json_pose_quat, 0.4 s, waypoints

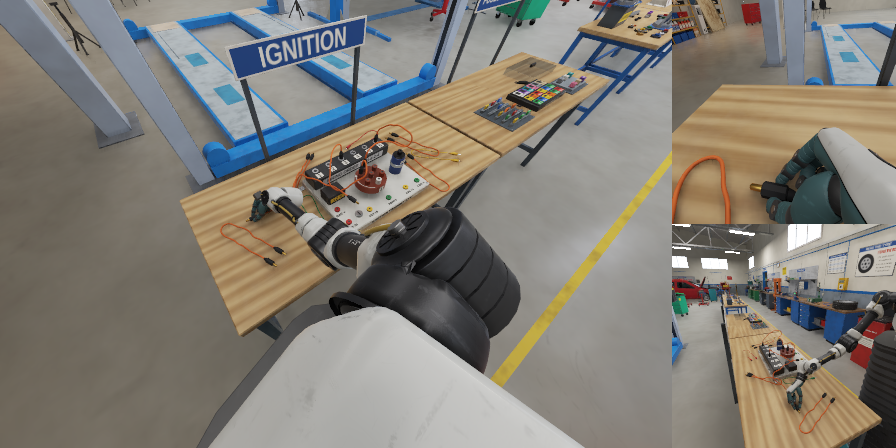R 624 -288 14, 26 58 -77, 91 -41 0, 6, tips 16 31 125, 16 60 127, 6 44 75, -10 40 66, -22 39 60. Base. Head -52 55. Camera 36 -61 736, 35 -45 -82, -79 -61 0
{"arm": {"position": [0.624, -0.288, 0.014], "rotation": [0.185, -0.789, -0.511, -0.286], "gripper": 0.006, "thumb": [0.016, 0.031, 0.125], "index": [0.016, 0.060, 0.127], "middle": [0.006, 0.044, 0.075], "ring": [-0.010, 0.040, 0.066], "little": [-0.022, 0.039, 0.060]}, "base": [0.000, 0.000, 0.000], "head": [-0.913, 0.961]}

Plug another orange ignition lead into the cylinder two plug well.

{"arm": {"position": [0.623, -0.287, 0.013], "rotation": [0.185, -0.789, -0.511, -0.285], "gripper": 0.000, "thumb": [0.018, 0.055, 0.116], "index": [0.021, 0.035, 0.115], "middle": [0.006, 0.044, 0.071], "ring": [-0.010, 0.040, 0.062], "little": [-0.021, 0.039, 0.057]}}
